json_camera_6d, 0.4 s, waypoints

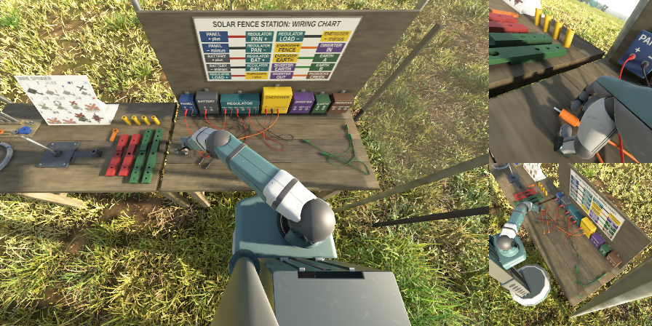R -385 -83 1039, -32 53 78, -39 -83 41, 16, tips 17 25 107, 17 69 107, 6 44 74. Base. Head 0 64. Camera 896, 0 -44 -90
{"arm": {"position": [-0.385, -0.083, 1.039], "rotation": [-0.867, 0.174, -0.468, -0.386, -0.827, 0.408], "gripper": 0.016, "thumb": [0.017, 0.025, 0.107], "index": [0.017, 0.069, 0.107], "middle": [0.006, 0.044, 0.074]}, "base": [0.000, 0.000, 0.000], "head": [0.001, 1.116]}

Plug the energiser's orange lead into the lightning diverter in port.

{"arm": {"position": [-0.385, -0.082, 1.042], "rotation": [-0.868, 0.173, -0.466, -0.384, -0.828, 0.408], "gripper": 0.016, "thumb": [0.017, 0.025, 0.107], "index": [0.017, 0.069, 0.108], "middle": [0.006, 0.044, 0.074]}, "base": [0.000, 0.000, 0.000], "head": [0.001, 1.116]}
